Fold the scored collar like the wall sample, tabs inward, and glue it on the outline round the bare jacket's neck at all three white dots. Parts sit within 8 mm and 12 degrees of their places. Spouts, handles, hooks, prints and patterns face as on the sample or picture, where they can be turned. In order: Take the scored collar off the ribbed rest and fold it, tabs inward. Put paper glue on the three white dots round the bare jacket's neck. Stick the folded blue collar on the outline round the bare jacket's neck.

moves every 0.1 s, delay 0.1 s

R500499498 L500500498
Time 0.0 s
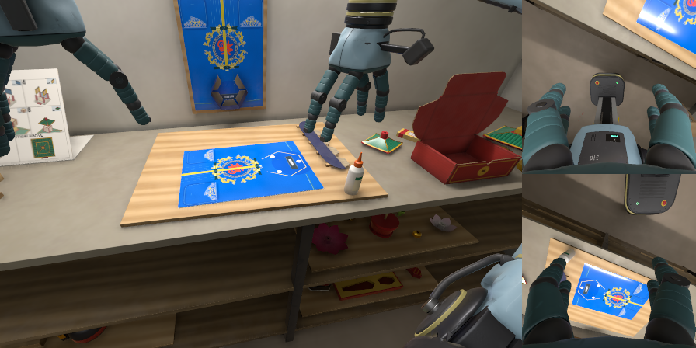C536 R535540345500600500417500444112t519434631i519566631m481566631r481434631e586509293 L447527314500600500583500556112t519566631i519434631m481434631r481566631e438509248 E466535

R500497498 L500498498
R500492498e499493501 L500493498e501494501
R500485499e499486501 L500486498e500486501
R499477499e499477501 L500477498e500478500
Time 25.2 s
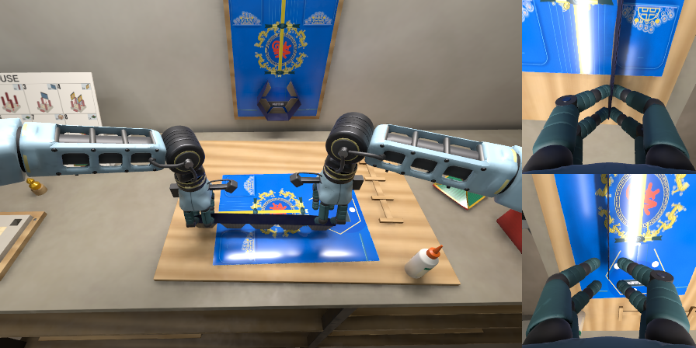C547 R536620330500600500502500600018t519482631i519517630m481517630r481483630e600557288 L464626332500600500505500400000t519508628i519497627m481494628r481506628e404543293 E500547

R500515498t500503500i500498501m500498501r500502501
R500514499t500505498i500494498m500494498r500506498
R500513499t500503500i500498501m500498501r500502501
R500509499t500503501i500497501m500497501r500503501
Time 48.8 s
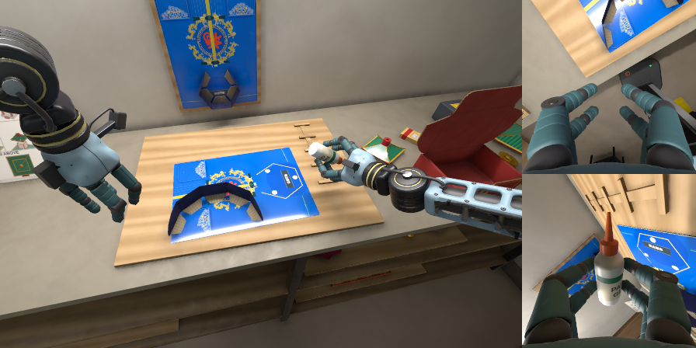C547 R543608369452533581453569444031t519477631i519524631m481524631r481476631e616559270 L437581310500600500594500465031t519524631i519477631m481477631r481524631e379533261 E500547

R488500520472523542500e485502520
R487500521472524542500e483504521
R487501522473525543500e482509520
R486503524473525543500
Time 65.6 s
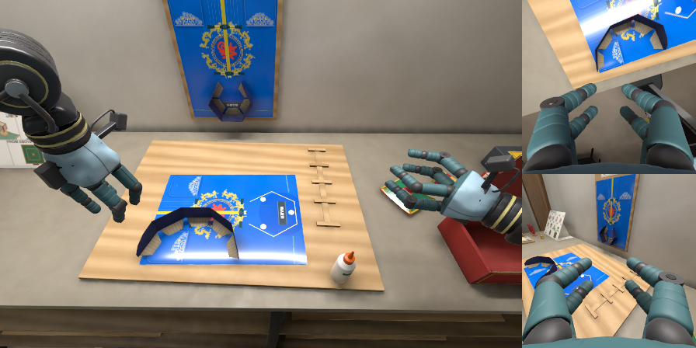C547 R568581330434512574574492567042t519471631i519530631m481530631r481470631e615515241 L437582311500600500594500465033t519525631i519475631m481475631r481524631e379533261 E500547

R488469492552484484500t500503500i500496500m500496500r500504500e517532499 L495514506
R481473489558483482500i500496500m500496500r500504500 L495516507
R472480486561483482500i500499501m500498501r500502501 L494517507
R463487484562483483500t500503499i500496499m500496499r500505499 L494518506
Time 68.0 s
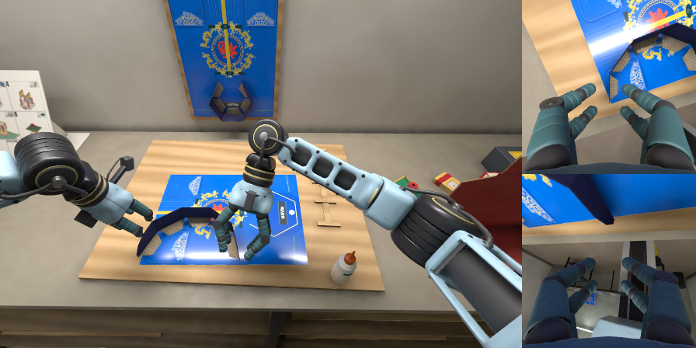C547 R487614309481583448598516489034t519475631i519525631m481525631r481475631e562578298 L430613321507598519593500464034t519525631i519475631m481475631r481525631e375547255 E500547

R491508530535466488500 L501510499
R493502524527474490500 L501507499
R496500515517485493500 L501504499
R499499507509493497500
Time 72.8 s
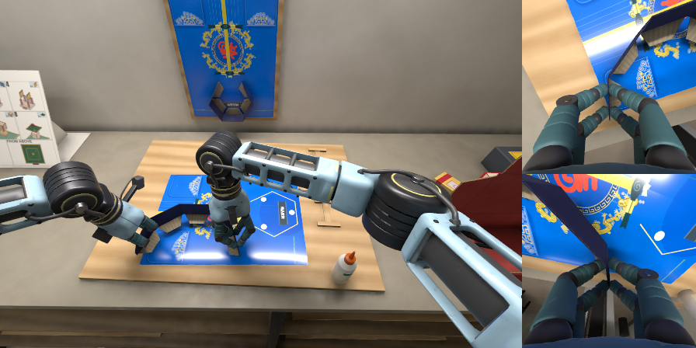C547 R484625319506597478596500527000t519492631i519505631m481507631r481494631e551571300 L430625320507598519594500465000t519506630i519493631m481494631r481507631e375549257 E500547

R501497499
hold
hold
R507497497500506500500 L509496506500504500500
R513495495500514500500 L517494513500507500500
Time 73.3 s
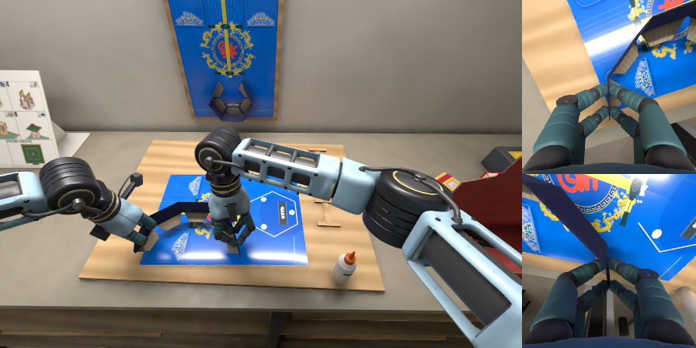C547 R484624319506597478596500527000t519492631i519505631m481507631r481494631e551571300 L430624321507598519594500465000t519506630i519493631m481494631r481507631e376548258 E500547

R518495492500526500500 L529494523500510500500
R519496490500535500500 L537496529500511500500
R516498488500542500500 L541497530500511500500
R511499488499546500500e529515493 L541498528500510500500
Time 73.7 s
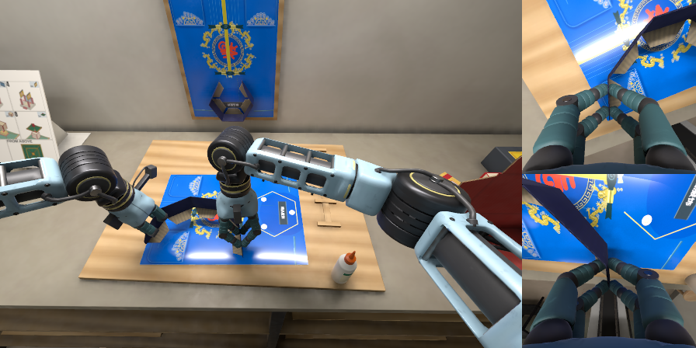C547 R488623317501597477600500505000t519492631i519505631m481507631r481494631e559572300 L437623327509598518590500456000t519506630i519493631m481494631r481507631e380546267 E500547

R506499490499547500500 L540498525501508499500
R503499492500548500500 L539499522501508499500
R500500495500548501500 L538499521501507499500
R499500497501548501500 L538499519500507499500
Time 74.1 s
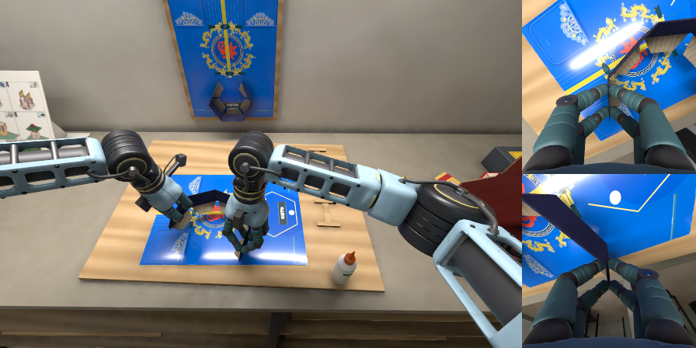C547 R490623314488597480586500450000t519492631i519505631m481507631r481494631e569577297 L451623336511598517585500447000t519506630i519493631m481494631r481507631e391544282 E500547

R498500500501547502500 L538499519499508498500
R498499503502547502500 L538499517499508498500
R498499506502547502500 L538499517499509497500
R499499509503547501500 L538499516499509497500
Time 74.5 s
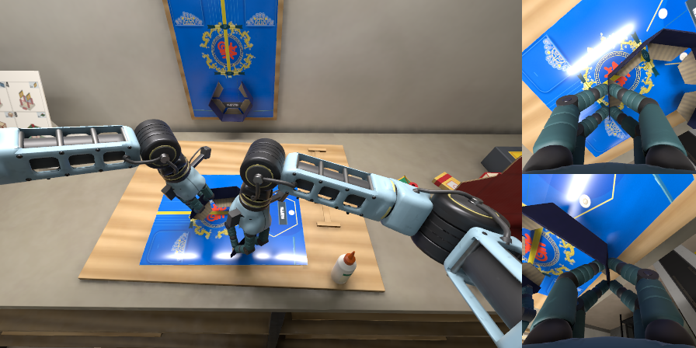C547 R489623314480597489555502417000t519492631i519505631m481507631r481494631e572580295 L462623342513598514580498440000t519506630i519493631m481494631r481507631e398544288 E500547

R500500512504547501500 L539499516498511497500
R503500515504548500500 L540499516498513497500
R506500518505548500500 L543499518497516496500
R511500520505547499500 L547499520497519496500
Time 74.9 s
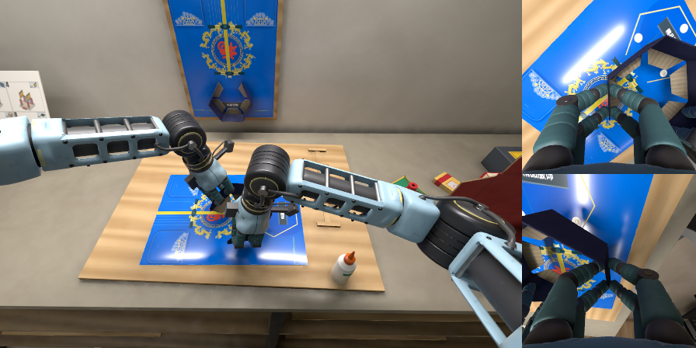C547 R489623319477597506499506400000t519492631i519505631m481506631r481494631e574582294 L476622348518598510571494430000t519506630i519493630m481494631r481507631e411548297 E500547

R517501523506544499500 L553500524497524496500
R523504524505539499500 L556503526497527497500
R525509521504528499500 L550508521498522497500
R523513515502516499500 L538512515499514498500
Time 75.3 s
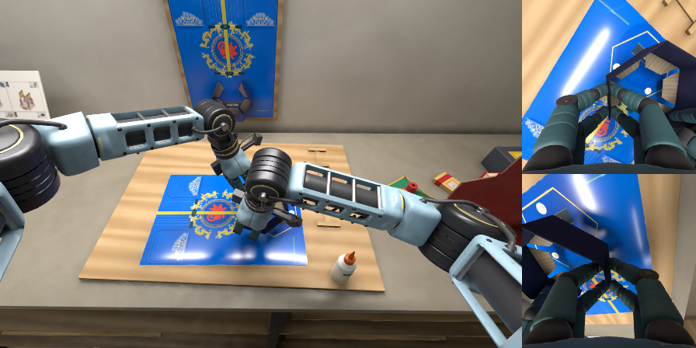C547 R495624327485597521454512412000t519492631i519505631m481506631r481494631e576583293 L492623356523597500551488415000t519506630i519493630m481494631r481507631e430554302 E500547

R515511508 L522510507
R507506503501502499500
R502502500 L502502500t500493497i500511495m500513494r500488494
hold
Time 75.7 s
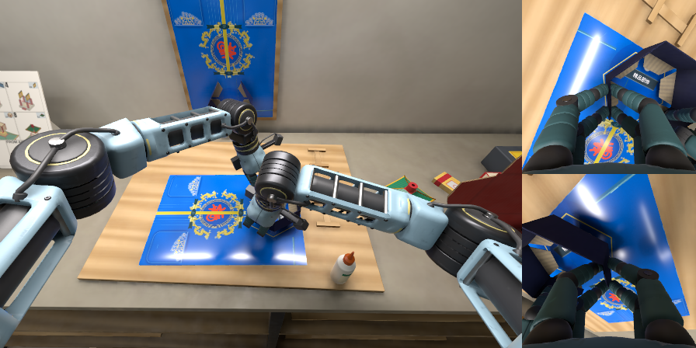C547 R499627330487596523446513417000t519492631i519505631m481506631r481494631e577583292 L500626358524597497543486411000t519506630i519493630m481494631r481507631e437557303 E500547

hold
hold
hold
hold
R499499499
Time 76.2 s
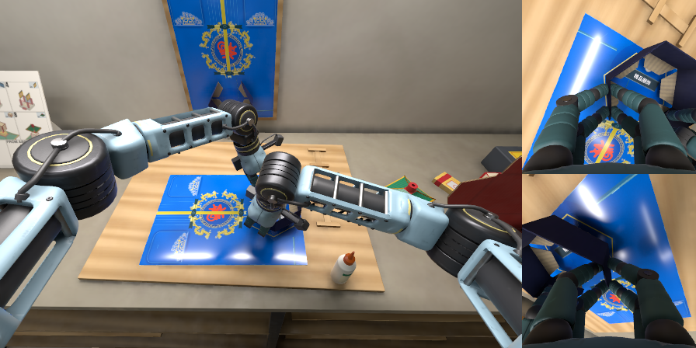C547 R500627330488596523446513417000t519492631i519505631m481506631r481494631e578583292 L500626359524597498543487411000t519506631i519493630m481495631r481507631e437557303 E500547

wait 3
R499504499500501500500i500489495m500489495 L499504499499499501500
R498508499500502501500 L499508499499498501500i500509496m500511494r500489494
R498511499t500506497i500490495m500491495r500511494 L499511499499498501500t500494498
R499510499500502502500m500491496 L500510499i500508497m500510495r500489495
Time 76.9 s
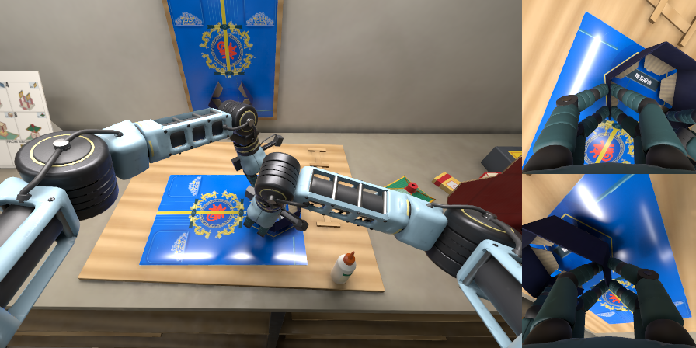C547 R499628330488596523445513418000t519492631i519505631m481506631r481494631e577584292 L500627359524597497544487411000t519506631i519493630m481495631r481507631e438558303 E500547

R500509499i500491496r500511495 L500509498500499502500r500490495
R501508499m500491496 L500508498
R501508499500500501500r500510495 L500508498500500502500
R500508499500500502500m500492496 L500507499500500502500
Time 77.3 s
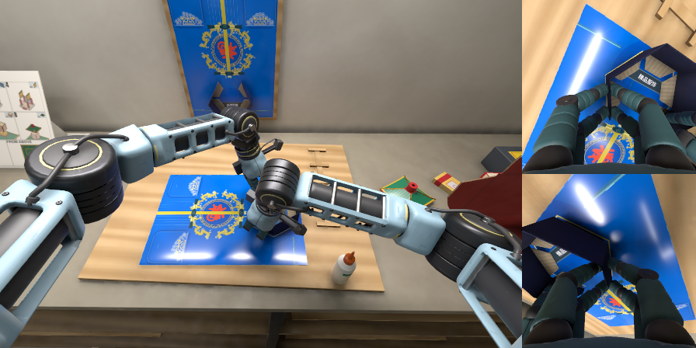C547 R499631330487596523443512418000t519492630i519505631m481507631r481494631e578585291 L500631359523597497545487412000t519506631i519493631m481494631r481508631e439559303 E500547

Ri500492496 L500505499
R500503499
hold
hold
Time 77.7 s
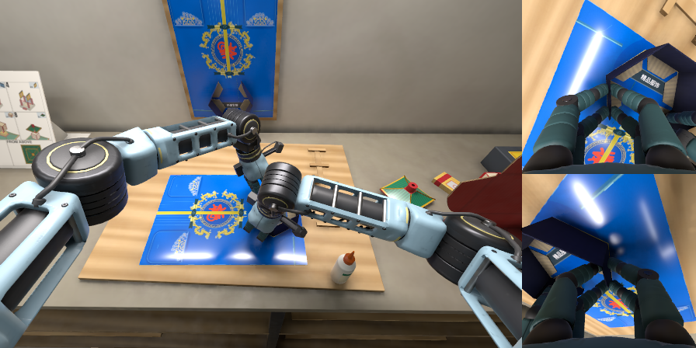C547 R499633330485596523443511418000t519492630i519504631m481507630r481494631e578586290 L500632359521598497545488412000t519506631i519493631m481494631r481508631e440560303 E500547

hold
hold
hold
hold
hold
hold
hold
hold
hold
hold
hold
hold
hold
hold
hold
hold
Li500507497m500509496
hold
hold
hold
hold
hold
hold
hold
hold
hold
hold
hold
hold
hold
hold
hold
hold
hold
hold
hold
hold
Rt500506498i500493497m500492497
hold
hold
hold
hold
hold
hold
hold
hold
hold
hold
hold
hold
hold
hold
hold
hold
hold
hold
hold
hold
hold
hold
hold
hold
hold
hold
hold
Lt500493497i500506498
hold
hold
hold
hold
hold
hold
hold
hold
hold
hold
hold
hold
hold
hold
hold
hold
hold
hold
hold
hold
hold
hold
hold
hold
hold
hold
hold
hold
hold
hold
hold
hold
hold
hold
hold
hold
hold
Ri500493498m500491496r500511495
hold
hold
hold
hold
hold
hold
hold
hold
hold
hold
hold
hold
hold
hold
hold
hold
hold
hold
hold
hold
hold
hold
hold
hold
hold
hold
hold
hold
hold
hold
hold
hold
hold
hold
hold
hold
hold
hold
hold
hold
hold
hold
hold
hold
hold
hold
Ri499492496m499491496r499510495
hold
hold
hold
hold
hold
hold
Lt500492496r500489495
hold
hold
hold
hold
hold
hold
hold
hold
hold
hold
hold
hold
hold
hold
hold
hold
hold
hold
hold
hold
hold
hold
hold
hold
hold
hold
hold
hold
hold
hold
hold
hold
hold
hold
hold
Ri499493497m499492497r499511495
hold
hold
hold
hold
hold
hold
hold
hold
hold
hold
hold
hold
hold
hold
hold
hold
hold
hold
hold
hold
hold
Ri499493497m499491496r499511495
hold
hold
hold
hold
hold
hold
hold
hold
Lt500494497
hold
hold
hold
hold
hold
hold
hold
hold
hold
hold
hold
hold
hold
hold
hold
hold
hold
hold
hold
hold
hold
hold
hold
hold
hold
Ri499493497m499491496r499511495
Ri499493497m499491496r499511495
Rt501507497i499493497m499491496r499511495
Ri499493497m499491496r499511495
Ri499493497m499491496r499511495
Ri499493497m499491496r499511495
hold
hold
hold
hold
hold
hold
hold
hold
hold
hold
hold
hold
hold
hold
hold
hold
hold
hold
hold
hold
hold
hold
hold
hold
hold
hold
hold
hold
hold
hold
hold
hold
hold
hold
hold
hold
hold
hold
hold
hold
hold
hold
hold
hold
Rt499506497 Lt500495498i500507497m500510495
hold
hold
hold
hold
hold
hold
hold
hold
hold
hold
hold
hold
hold
hold
hold
hold
hold
hold
hold
hold
hold
hold
hold
hold
hold
hold
hold
hold
hold
hold
hold
hold
Rt501505498r499511494
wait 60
Rt499505499m500490496r500511495
hold
hold
hold
hold
hold
hold
hold
hold
hold
hold
hold
hold
hold
hold
hold
hold
hold
hold
hold
hold
hold
hold
hold
hold
hold
hold
hold
hold
Rt501506497
hold
hold
hold
hold
hold
hold
hold
hold
hold
hold
hold
hold
hold
hold
hold
hold
hold
hold
hold
hold
hold
hold
hold
hold
hold
hold
hold
hold
hold
hold
hold
hold
hold
hold
hold
hold
hold
hold
hold
hold
hold
hold
hold
hold
hold
hold
R500500500 L499499499
R500498500 L499498499
R500497499 L499496499
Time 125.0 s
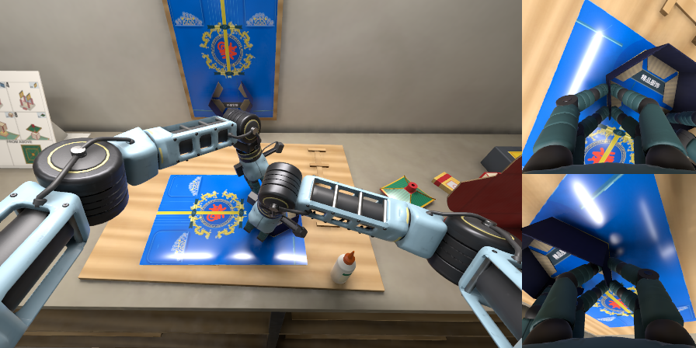C547 R499633330485596523443511418000t519492630i519505631m481507631r481494630e579586290 L500632359521598497545488412000t519506631i519493631m481494631r481508631e441560303 E500547

R499496499 L499495499
R499496498 L499495499
R499496498
hold
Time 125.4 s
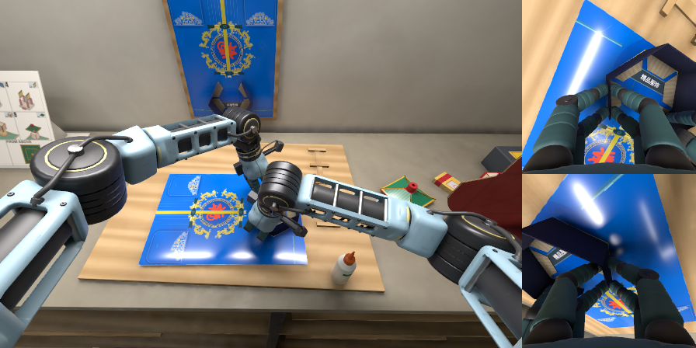C547 R499632330485596523443511418000t519492630i519505631m481507631r481494630e579586290 L500632359521598497545488412000t519506631i519493631m481494631r481508631e440559303 E500547

hold
Li500507498m501509496
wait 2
R500501498 L500500498
R500503499t500504498i500495498m500492496r500508496 L500502498t500496499i500505498m501507497r500492496
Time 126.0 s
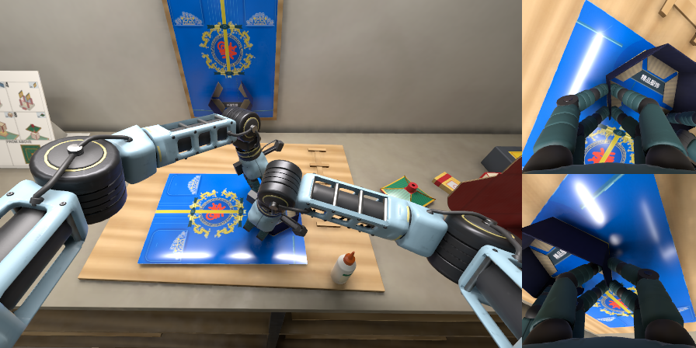C547 R499632330485596523443511418000t519491630i519505631m481507631r481494631e578586290 L500631359521598497545488412000t519506631i519493631m481494631r481508631e440559303 E500547

R501504499t500501500i500498500m500497499r500503499 L500503498t500499499i500502499m500502499r500497499
Rt500499500i500501500m500501500r500499500 Lt500501500i500499500m500499500r500501500
Rt500497500i500503500m500503500r500497500 Lt500503500i500497500m500497500r500503500
R500499500t500500499i500500499m500501500r500500499 L500499498t500500499i500499500m500499500r500500499
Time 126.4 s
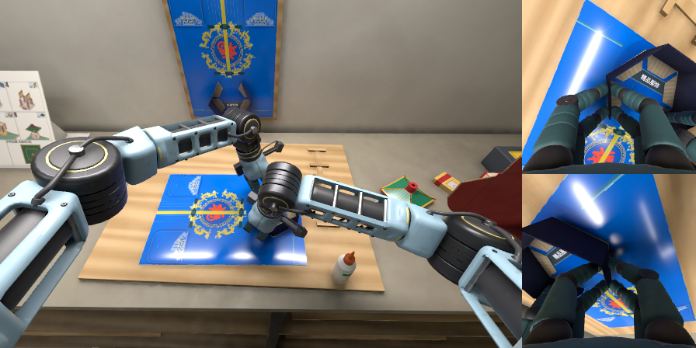C547 R499633330485596523443511418000t519490631i519506631m481508631r481492631e579586290 L500632359521598497545488412000t519508631i519492631m481493631r481509631e440560303 E500547

R500493500t500498500i500502500m500502500r500499500 L500493498t500502500i500498500m500498500r500502500
R500485500t500494500i500508500m500506500r500493500 L500485499t500506500i500494500m500494500r500506500
R500474499i500510500m500508500r500491500 L499474499t500509500i500492500m500491500r500507500
R500465498 L499464498t500507500r500506500
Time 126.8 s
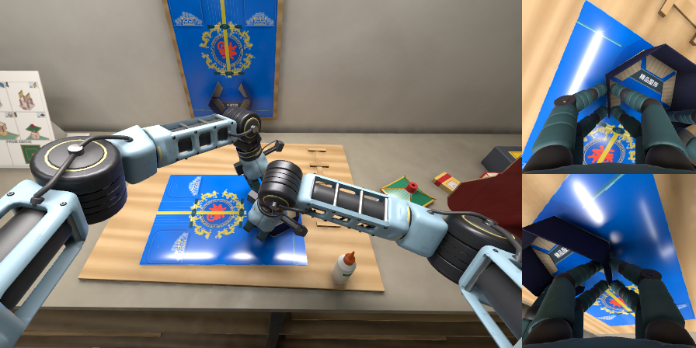C547 R499630330485596523443511418009t519486631i519511631m481512631r481488631e579585291 L500630359521598497545488412008t519512631i519488631m481489631r481513631e440558303 E500547

R503457495i500505500m500504500r500496500 L495456495m500495500
R508454492t500498500i500503500m500503500r500497500e502489505 L491454491t500502500i500498500m500497500r500503500e483473500
R513460487e510489502 L486459487
R517468484t500496500i500504500m500504500r500496500 L483468484t500504500i500496500m500496500r500504500
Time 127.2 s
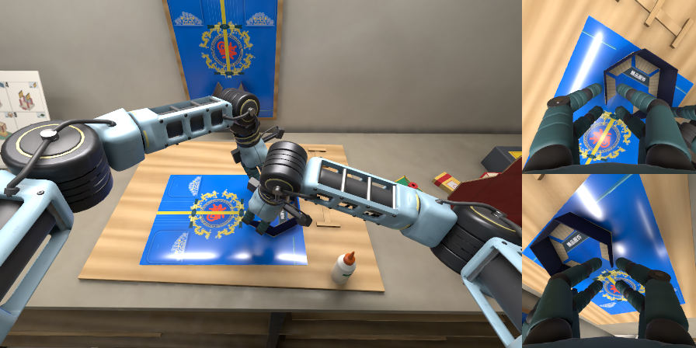C547 R501617329485596524443511418019t519482631i519517631m481518631r481482631e580581292 L498617357521598498546488412019t519518631i519483631m481483631r481518631e434550303 E500547

R519477482 L481477482r500503500
R520483482t500495500i500505500m500505500r500495500 L480483482t500505500i500495500m500495500r500505500
R520487482 L479486482
R521489482t500495500i500505500m500505500r500495500 L479488482t500505500i500495500m500495500r500505500
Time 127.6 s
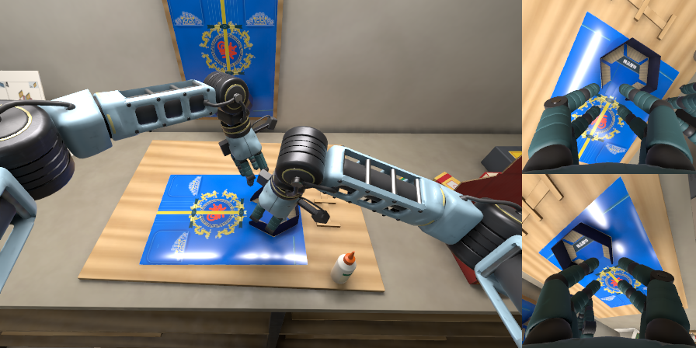C547 R506610324485596524443511418026t519479631i519521631m481521631r481479631e584579291 L493609353521598498546488412027t519522631i519479631m481479631r481521631e426546302 E500547

R520490482i500504500 L479489481
R520491482t500496500i500505500m500504500r500496500 L480490481t500504500i500495500m500495500r500504500
R519491483m500503500 L481491483r500503500
R516493485 L484493485m500498500
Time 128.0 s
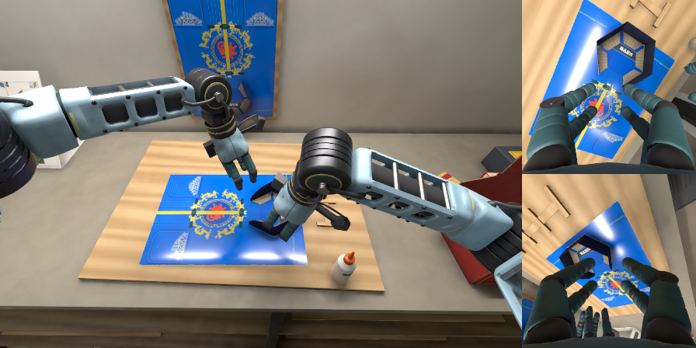C547 R513606318485596524443511419038t519473631i519527631m481526631r481473631e592578288 L486605347521598498546488412038t519527631i519473631m481473631r481527631e415542298 E500547

R511495489 L489495490
L494498494
hold
L499500498
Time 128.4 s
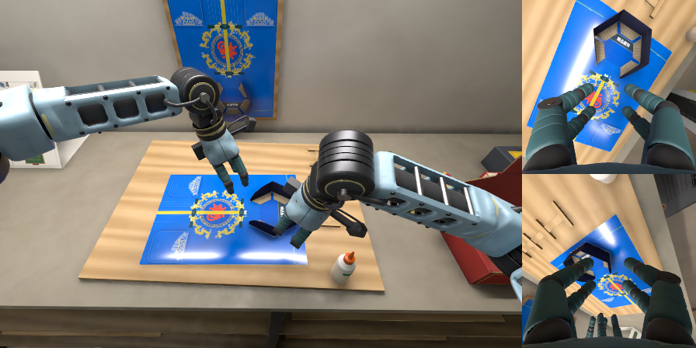C547 R517605315485596524443511419040t519472631i519528631m481528631r481472631e595577286 L482604344521598498545488412040t519528631i519472631m481472631r481528631e412542297 E500547

hold
hold
hold
hold
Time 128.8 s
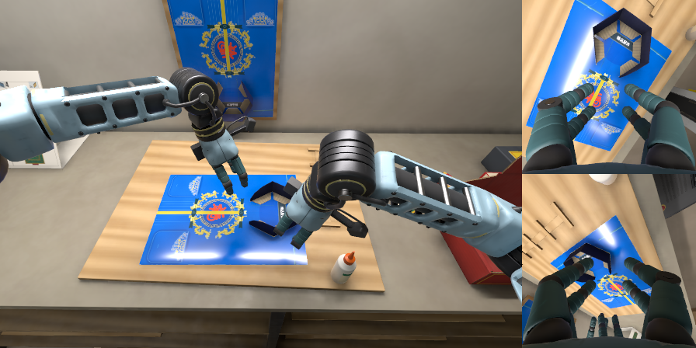C547 R517605315485596523443511418040t519472631i519528631m481528631r481472631e595577286 L482604344521598497545488412040t519528631i519472631m481472631r481528631e412542297 E500547

hold
hold
hold
hold
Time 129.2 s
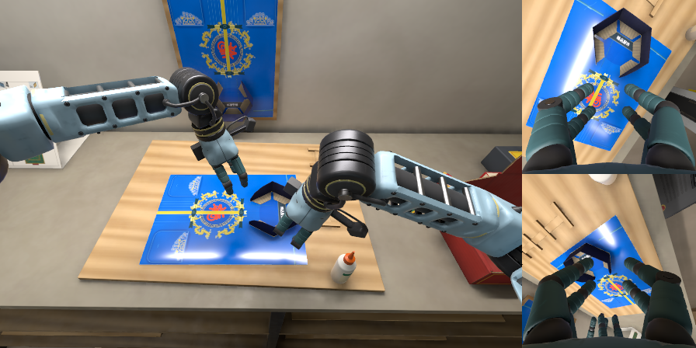C547 R517605315485596523443511418040t519472631i519528631m481528631r481472631e595577286 L482604344521598497545488412040t519528631i519472631m481472631r481528631e412542297 E500547

done
